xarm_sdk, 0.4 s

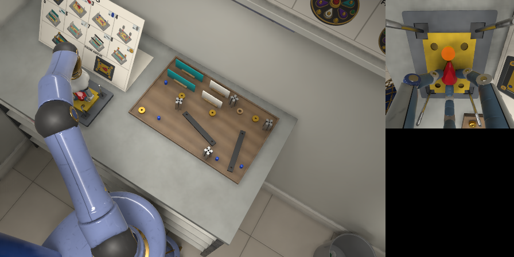R 426 452 891, -2 1 -100, 86 -50 -2, 27, tips 0 -22 146, 19 10 146, -19 10 146. Base. Camera 46 -154 2079, 38 15 -91, 52 -85 7
arm.set_servo_cartesian([425.8, 452.4, 890.8, -178.9, -0.1, 59.8])
arm.set_gripper_position(163)
arm.move_thumb(0.0, -22.4, 146.4)
arm.move_index(18.9, 10.0, 146.4)
arm.move_middle(-18.6, 10.1, 146.3)
base.move(0.0, 0.0, 0.0)

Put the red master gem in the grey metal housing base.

arm.set_servo_cartesian([425.6, 452.4, 890.7, -178.8, -0.1, 59.8])
arm.set_gripper_position(194)
arm.move_thumb(0.0, -25.6, 146.5)
arm.move_index(21.5, 11.4, 146.7)
arm.move_middle(-21.3, 11.6, 146.5)
